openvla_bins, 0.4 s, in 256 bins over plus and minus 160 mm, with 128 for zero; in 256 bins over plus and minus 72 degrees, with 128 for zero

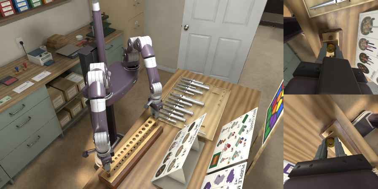R -184 372 1097, 0 77 64, -42 -58 70, 26. L 86 133 1389, 1 77 64, 61 50 -61, 27. Base. Camera 1147, 0 -77 -63

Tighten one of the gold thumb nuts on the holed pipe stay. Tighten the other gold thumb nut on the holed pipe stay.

128 128 128 128 194 182 38 128 128 128 128 193 182 39 128 128 128
